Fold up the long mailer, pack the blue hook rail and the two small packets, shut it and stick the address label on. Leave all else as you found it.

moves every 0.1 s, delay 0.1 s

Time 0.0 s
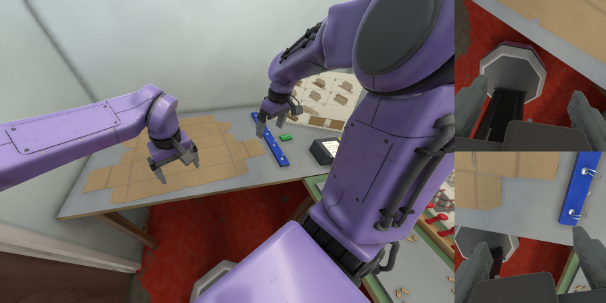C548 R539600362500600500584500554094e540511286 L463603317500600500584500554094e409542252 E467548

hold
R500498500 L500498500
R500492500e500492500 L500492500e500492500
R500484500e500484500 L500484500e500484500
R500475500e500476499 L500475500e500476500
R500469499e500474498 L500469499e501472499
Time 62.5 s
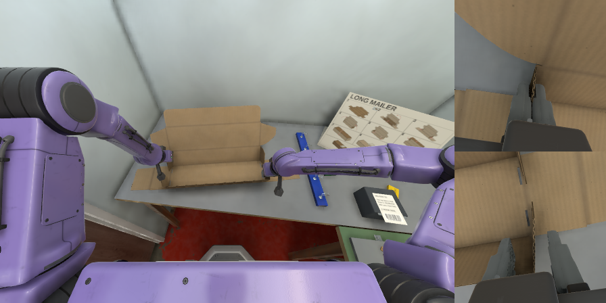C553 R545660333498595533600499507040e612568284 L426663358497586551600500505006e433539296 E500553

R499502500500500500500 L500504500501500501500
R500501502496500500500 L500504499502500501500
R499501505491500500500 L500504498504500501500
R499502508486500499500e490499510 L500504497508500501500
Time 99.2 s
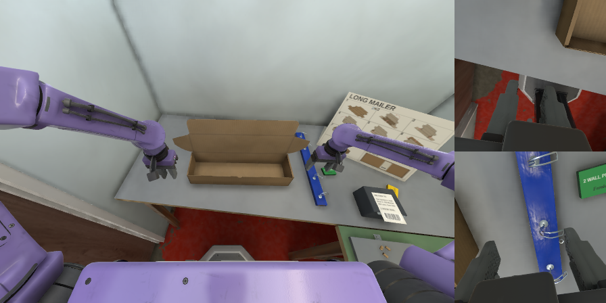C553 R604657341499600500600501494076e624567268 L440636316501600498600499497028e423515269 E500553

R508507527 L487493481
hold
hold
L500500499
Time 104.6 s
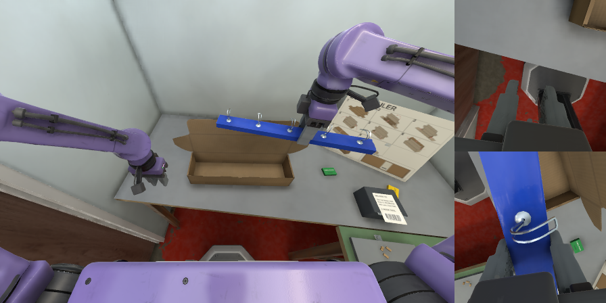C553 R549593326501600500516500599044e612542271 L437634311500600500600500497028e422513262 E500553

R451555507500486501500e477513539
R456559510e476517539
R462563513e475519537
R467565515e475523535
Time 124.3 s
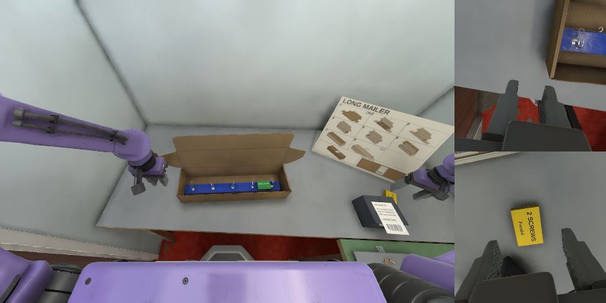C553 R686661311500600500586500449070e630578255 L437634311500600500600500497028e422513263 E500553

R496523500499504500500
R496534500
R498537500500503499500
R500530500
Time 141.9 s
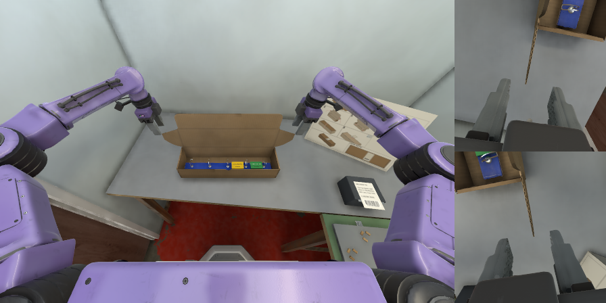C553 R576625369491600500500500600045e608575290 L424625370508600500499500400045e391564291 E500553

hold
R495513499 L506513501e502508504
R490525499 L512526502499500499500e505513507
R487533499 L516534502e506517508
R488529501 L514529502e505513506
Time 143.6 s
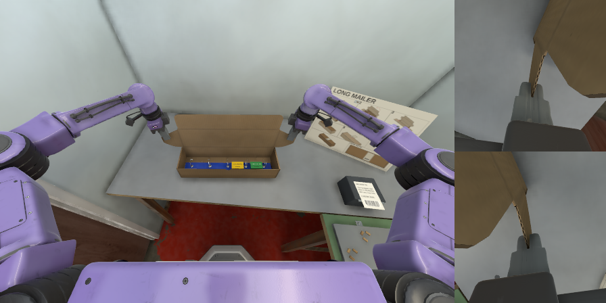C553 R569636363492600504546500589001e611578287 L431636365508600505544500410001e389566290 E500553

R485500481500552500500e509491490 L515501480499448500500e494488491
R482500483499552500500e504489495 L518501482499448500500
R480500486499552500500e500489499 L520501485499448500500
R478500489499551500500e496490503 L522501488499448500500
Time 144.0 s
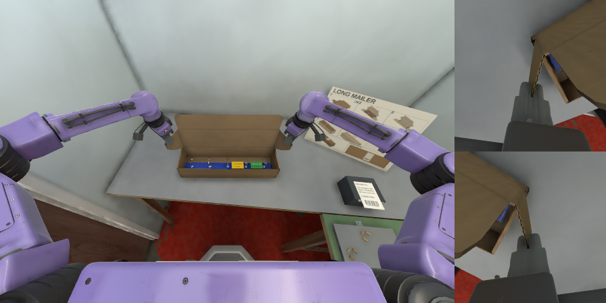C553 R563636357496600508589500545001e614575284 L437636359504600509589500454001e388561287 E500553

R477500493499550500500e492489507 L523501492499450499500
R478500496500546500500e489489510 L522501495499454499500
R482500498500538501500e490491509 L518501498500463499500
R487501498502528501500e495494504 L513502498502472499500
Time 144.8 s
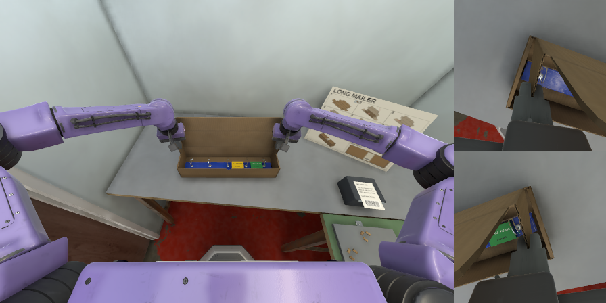C553 R555638353502597525599502484001e613572284 L445638354498597525599498515001e392553287 E500553

R501512489520500500500 L499513489519500500500
R501513489520500500500 L499513489519500499500
R500513490520500500500 L499514489519501499500
R500514490519500500500 L499515490519500499500
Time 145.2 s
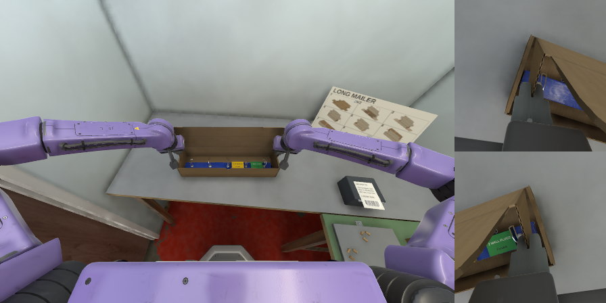C553 R555642350502589545599505485001e620575276 L445642351499589545599494514001e386553282 E500553

R500514491519500500500 L499515491519500500500
R501515493520500500500 L500516492520500500500
R501516494520500500500 L500517493520500500500
R501516494520500500500e506519488 L500517494520500499500
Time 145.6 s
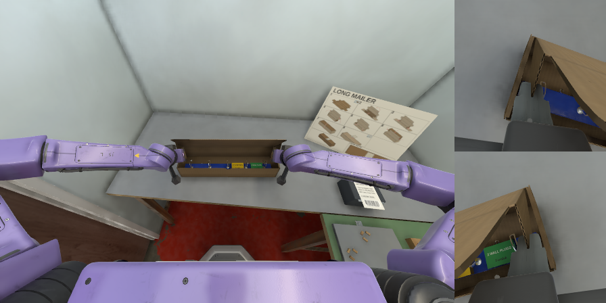C553 R555648347502574567599509487001e623580271 L445647348499574567599491512001e383560281 E500553

R500514495518500500500e504520491 L500515495518500499500
R500512496515500500500e502517494 L500513496515500499500
R500507498510500501500 L500509498510500499500
R500503499504500501500 L500504499504500499500
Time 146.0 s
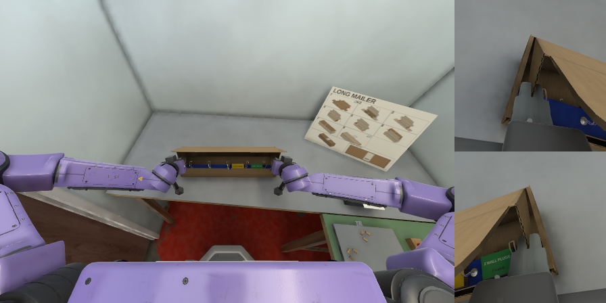C553 R555651346502562578599511489001e624586269 L446651347499562578599489510001e382568282 E500553

R499497500497501501500 L500499500497500499500
R499493501492501501500 L500495501492499498500
R499491502489501501500 L500492502489499499500
R500491502489501501529 L500492502489499499529
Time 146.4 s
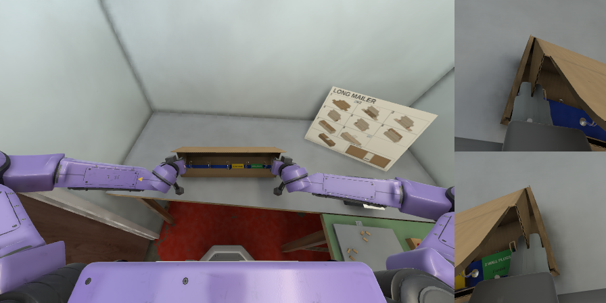C553 R555650346502567574599511487001e624584270 L446650347499567574599488512001e382565282 E500553

R500494502
R499497501497500500500
R499499500499500500500 L500499501499501500500
R500499500499499500500 L500498500
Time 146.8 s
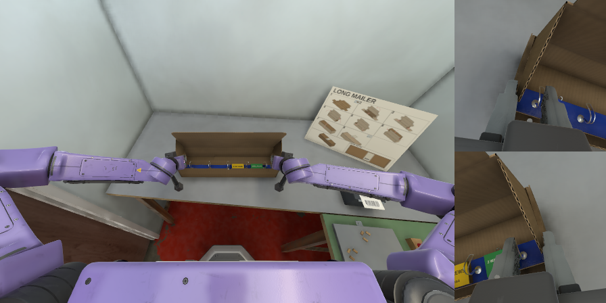C553 R555648346502572570598511486030e623582270 L446649348499572570599489513030e382563281 E500553

R502497500497497498500 L498497501497503502500
R504495500494494496500 L496494500493506504500
R506485497487493494500 L494485497486508506500e498478489
R507477491481493495500 L493476491481508505500
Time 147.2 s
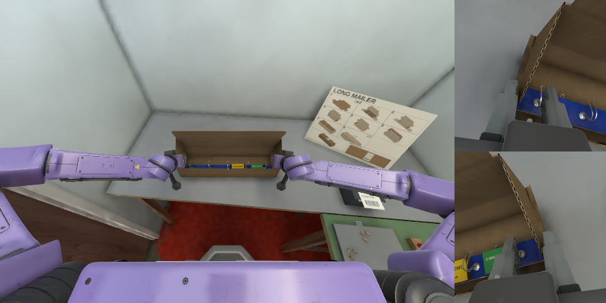C553 R556647346501576565599506491030e624580269 L444647347500577564599494508030e382559279 E500553

R505472487479495497500 L495472487480505503500
R503475485482497499500 L496474485482503501500
R501483489488499500500 L499483489
L500491495494500500500
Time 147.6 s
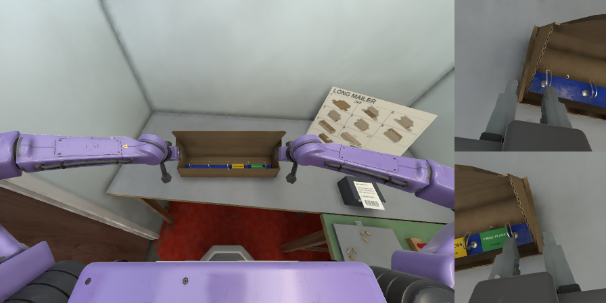C553 R557638342501588547600502495030e624575269 L443638343501588547600497504030e381551275 E500553

L500498499
hold
hold
R501480494501495498515 L494485496500506501500
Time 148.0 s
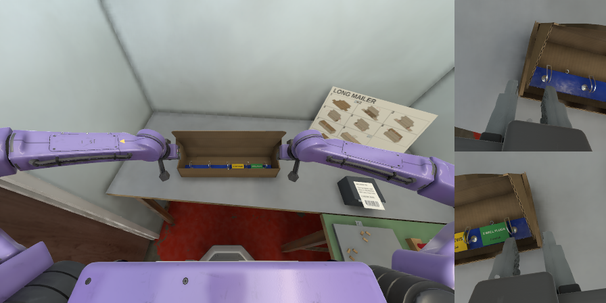C553 R557638342501589545600502495035e624574269 L443637343500589546600497504030e382550274 E500553

R501460489501490497500 L487472493499513502500
R499439486502484495500 L475472495499524502500e469520458
R493433486502479493500 L467486499498532503510e468533460
R481435493502472491500 L464500511497538503500e476535473
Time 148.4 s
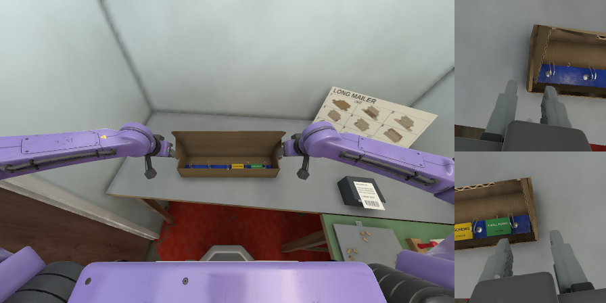C553 R557621338498588547599497510045e626571264 L436630342509590544598500481035e373556263 E500553

R468443503502466489500 L467506521497540504500
R453454511503464488500e480479532 L476508533497541504500
R443462515503464488500e471479543 L485509541497541504500
R435472515503464489500 L491510547498541504500
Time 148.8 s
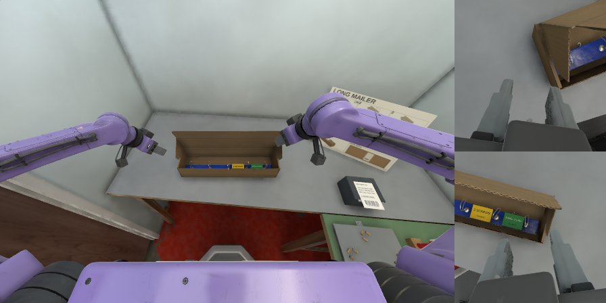C553 R540602340489587547583482553045e621563272 L426633353525592530574502433040e372561264 E500553

R430481515503465489500 L495513551498540504540
R427491513503467491500 L499517554498539504500
R425497511503471492500e450489543 L506520555498538503500
R425500509503473493500e446495541 L519522554499535503500
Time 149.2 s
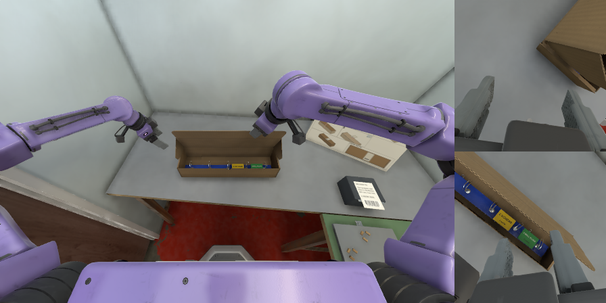C553 R519598344483588544558473577045e606557288 L426637369531594515541501409080e384562284 E500553

R425501508503475493500e444498537 L534523551499531503500
R425502507503475493500e440500533 L550521542500525503500
R425503506503476493500e438502528 L561517530500520502500
R425504504503477493500e436505523 L568512517500514502500
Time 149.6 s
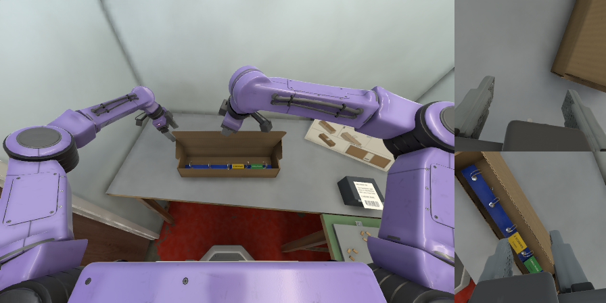C553 R489599347478589540526466590045e584556300 L443645385532595502507500400080e407573302 E500553

R427505503503478494500e436507518 L570508507500509501500
R435505501503481495500e442508512 L563504498500505501500
R448507502502485496500e453509507 L551502493501503501500
R468517506502491498500 L531502490501502501500
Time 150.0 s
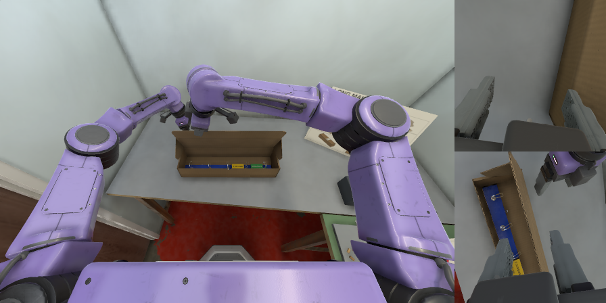C553 R469601348476590537505463593045e563558305 L462647385531595500500500400080e421576307 E500553

R485528512 L515503489
R497534515 L503503492
R501531514
R501519508e501513503
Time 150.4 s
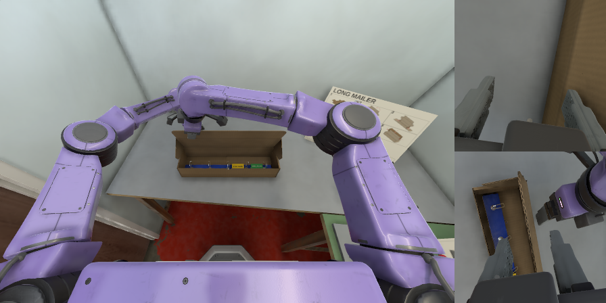C553 R466610352475590537501462593045e559563306 L466648382531595500499501400080e420574306 E500553

R501509503500500500460
R500501500500500500460
R500500500500500500460
hold
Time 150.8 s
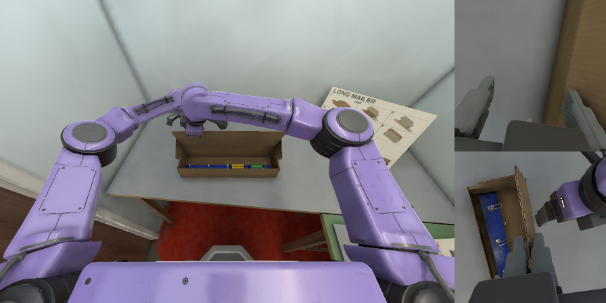C553 R466613353475590537501462593001e559566307 L466648382531595500499501400080e420574306 E500553

R500500500
hold
hold
R500502496509500500500
R500504493519500500500 L500500499
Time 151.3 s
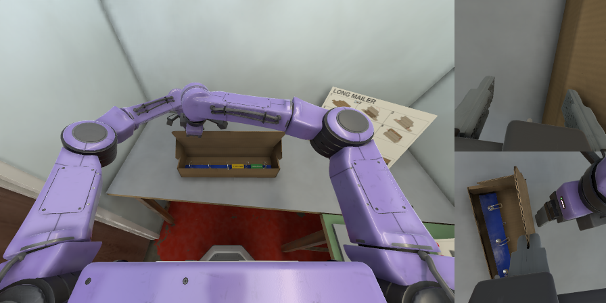C553 R466613353475589538501461592001e560566307 L466648382531595500499501400080e420574306 E500553

R500508489532500500500e510492498
R500511487539500499500e503496499 L500500498
R500513486543499499500e494500500
R500513487544499499500e484505501
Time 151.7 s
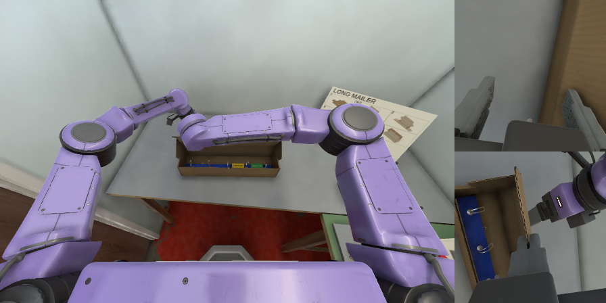C553 R466616349476566571501427568002e561563307 L466648382531595501499501400080e419574306 E500553

R500514490543499499500e476514502
R499515492542499499500e470523502
R499516494542499499500e469533502
R499517495541499499500
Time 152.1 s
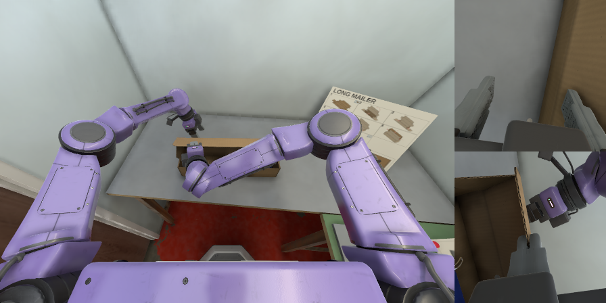C553 R466622345475525594500403526002e553570307 L466648382530595501499501400080e419573306 E500553

R499517497541500499500 L500500498
R500518499540500499500e467546493
R500517501538500499500e468541490
R500514502534500499500
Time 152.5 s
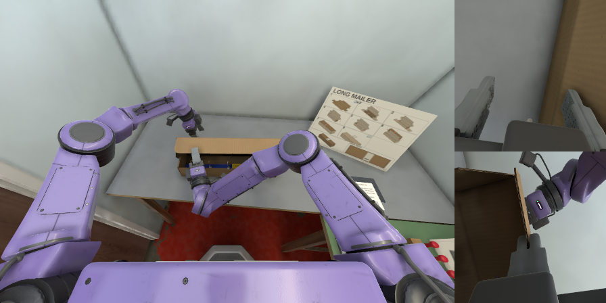C553 R466629345475480595500402479001e542586305 L466648382531595501499501400080e419574306 E500553

R500510502526500499500
R500506501517500499514
R500503501509500500513 L501500499
R500504500 L501500498
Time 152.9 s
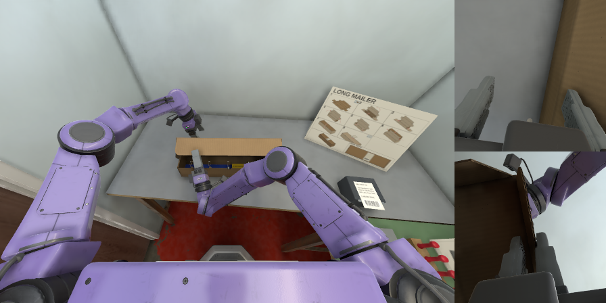C553 R465631345475457587499411455015e537594303 L466648381531595500499501400080e419574306 E500553

R500509502495500500500
R500515504487500500505 L501501498
R500519504476500500500
R501520502467500500511 L501501497
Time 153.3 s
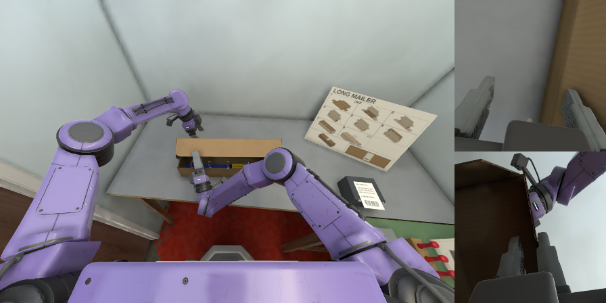C553 R465635346475467591500406466021e537593303 L466648381530595501499501400079e418573306 E500553

R501520498459500500500
R501520496454500500510e517459509 L501501497
R501518494452500500500e523457508 L501501497e499498500
R501515492450500500505e528458506 L501502496e496502500
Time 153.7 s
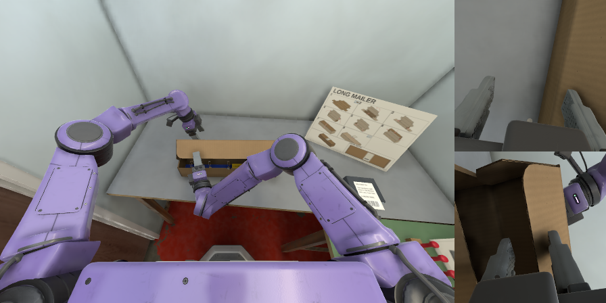C553 R466642345476515596500401515041e542580306 L466649381531595501499501400079e418573306 E500553

R500510490450500500500e531460504 L501502496
R500505490449500500500e533465502
R500500491451500501500e532475501 L500502497
R500496492454500501500e528486501 L500502498
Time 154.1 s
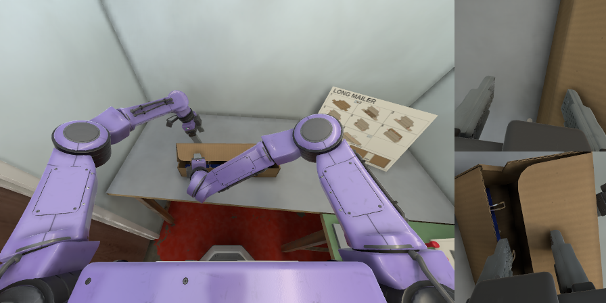C553 R466644341476565572500426567046e552568307 L466648380531595501499501400079e417573306 E500553

R500495494458500501500 L500502498
R500496496464500501500 L500503498
R500499498472500501500 L500503498
R500503498481500501500 L500503497
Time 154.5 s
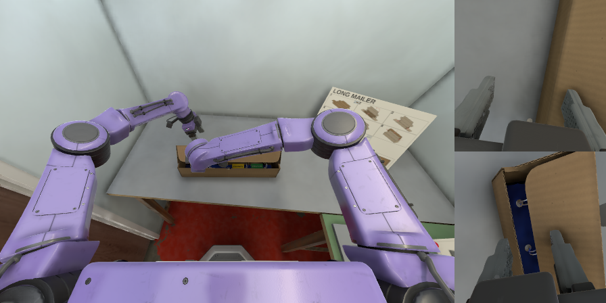C553 R465643339475590535501465593046e558567307 L466649379531595500499501400079e416573306 E500553

R500508497489500501500 L500504497
R500512496 L500504496
R500516493 L500505496
R500519491e499510501 L500506495
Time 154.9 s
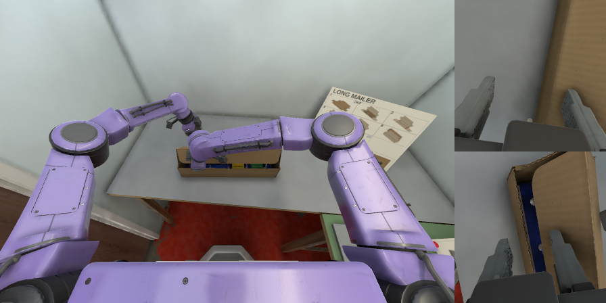C553 R465646338474592529501471596046e558570308 L466650378531595501499501400079e415573305 E500553

R500521490e498511501 L500506496
R500520491e498511501 L500506496
R500514495
hold
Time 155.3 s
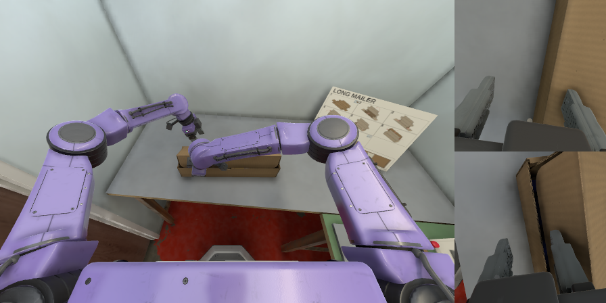C553 R465653334474592529501471596046e558573308 L466651377531595500499501400079e414573305 E500553

hold
hold
R500498494 L500503498
R500494488
R500482489 L500505497
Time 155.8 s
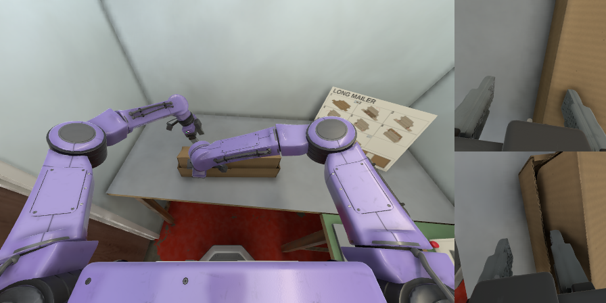C553 R465653333474592528501471596046e558572308 L466651377531595500499501400079e414573305 E500553

R500470498500500500474e505484498 L500506497
R500465520e506487498 L500507497
R500471540e501499500 L500508497
R500492551e497510501 L500508498
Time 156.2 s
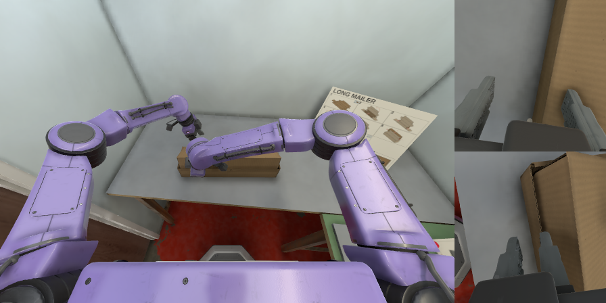C553 R465643335474592529501470596020e559568308 L466651377531595500499500400079e414573305 E500553

R500514549e492520502
R501528539e492523502 L501508497
R500534527e492523502 L500507497
R499527511e495515501 L497499502
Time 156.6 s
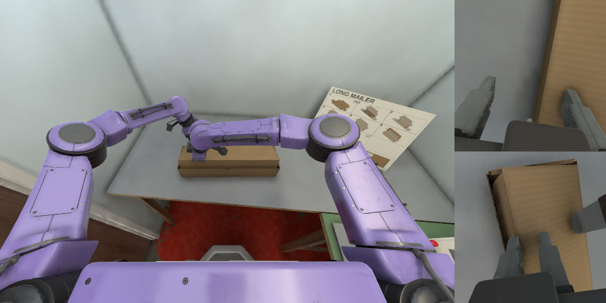C553 R466646349474593528501472596020e556574309 L466652377531595500499501400080e414573306 E500553

R500520502e499511500 L492489503
R501513499 L482477502
R501509499 L469471500
R500506500 L458471497
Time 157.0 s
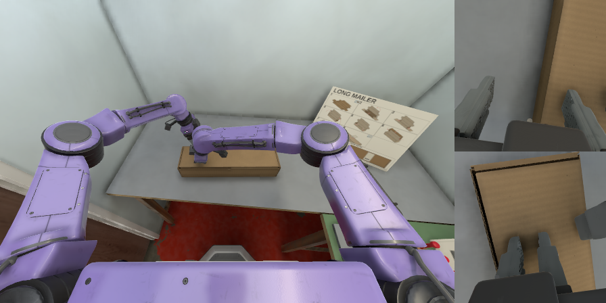C553 R465652350474592528501471596020e555577308 L462648377531595500499501400080e410570303 E500553

R500505501 L455477494
L467485494
hold
hold
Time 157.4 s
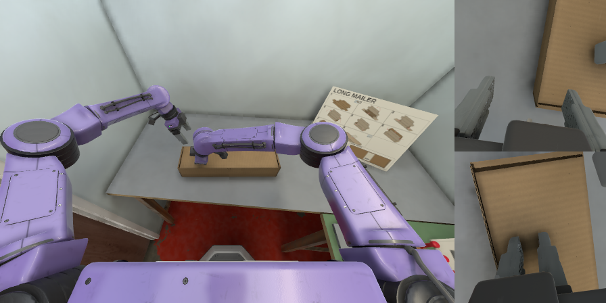C553 R466653350474592528501471596020e556577308 L449640375531595501499501400080e403566299 E500553

hold
hold
hold
R500493500
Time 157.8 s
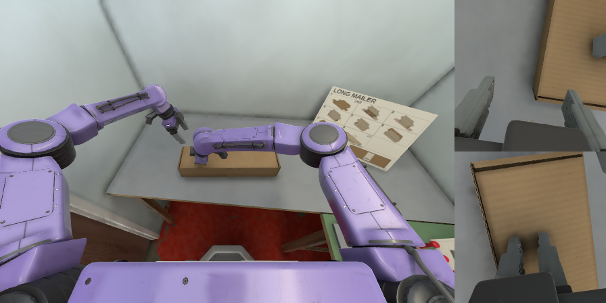C553 R466653349474592528501471596020e556577308 L448640375531595500499501400080e403566299 E500553

R500483500
R500471500
R500466500e505483499 L500500500
R500474500e504488499
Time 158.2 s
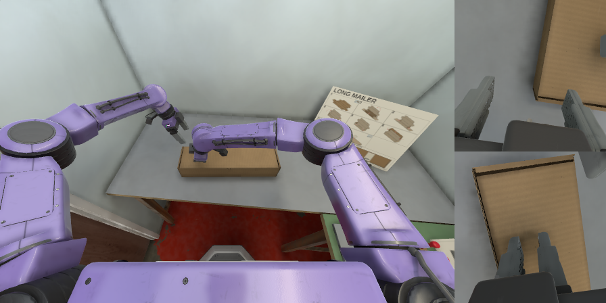C553 R466644349474592529501471596020e557573308 L448640375531595500499501400080e403567299 E500553

R500486500e501496500
hold
hold
hold
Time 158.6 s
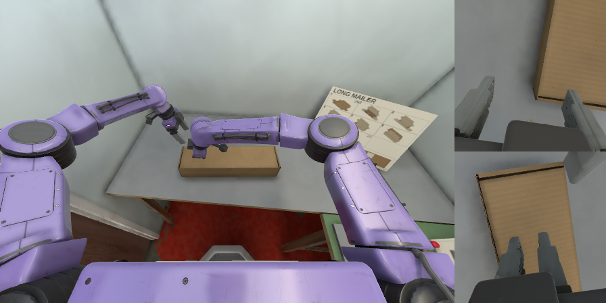C553 R466642349474592528501471596020e557572308 L448640375531595500499501400080e403567299 E500553

B500500498
B496500489
B490500471
L502499499 B484501452
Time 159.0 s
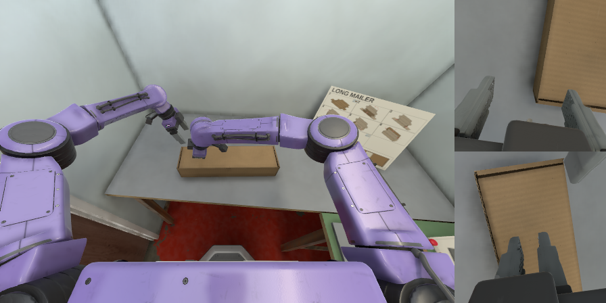C553 R466643349475592528501471596020e556572309 L449641375531595500499500400080e402567297 E500553

R503499498 L504498498 B481501441
B480501440
B483501450
R499500500 B489500466
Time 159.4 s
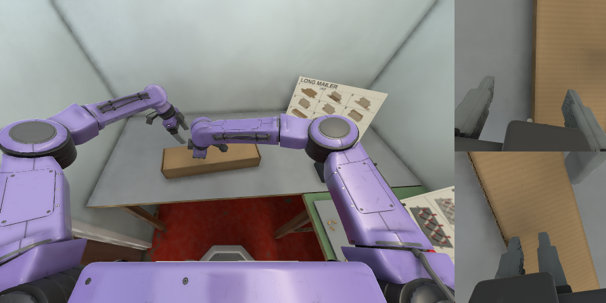C553 R465642350474592529501471596020e556572308 L448640375530595500499501400080e402567299 E500553

L496501501
R497501501 L496502501
R497501501 L497501501
hold
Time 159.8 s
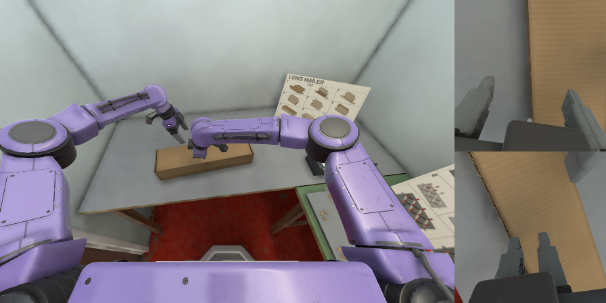C553 R466643349474592528501471596020e558572307 L448640375531595500499500400080e403567299 E500553

hold
hold
hold
hold
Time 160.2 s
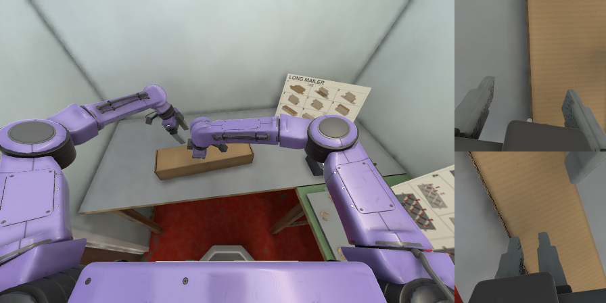C553 R465642349474592529501471596020e557572308 L448640375531595500499501400080e403567299 E500553

R520501498500500500520 L488498486
R541500495e541494498 L476495470
R563500492502500499500e561490494 L464492455
R570499489503500499500e565490489 L460491449
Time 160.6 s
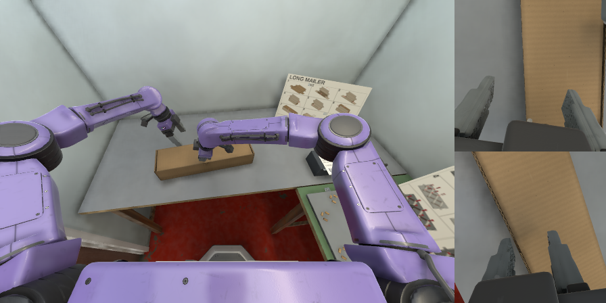C553 R479643348474592530501469595040e568570307 L440639365530595501499501400080e394564292 E500553

R574500489505501498500e568491483 L457491447
R575500489505501498500e568493477 L455492446
R576500490506501497500e565496472 L455492446
R576500489507501496500e564498466 L457493447
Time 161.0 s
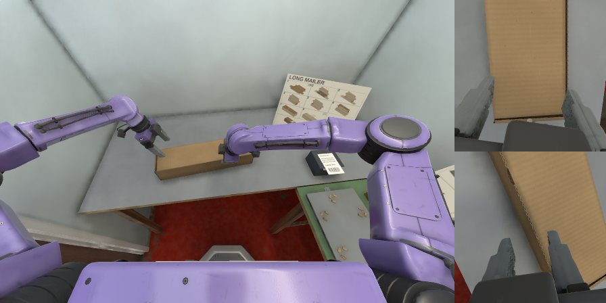C553 R502643344476590535501464593040e591567300 L426636349531595501499502400080e377563274 E500553

R576500488507501496500e562501460 L465494453
R575500487507500497500e560505453 L475497463
R576500488507500497500e557509446 L486499478
R576501488507501497500e554513439 L494500490
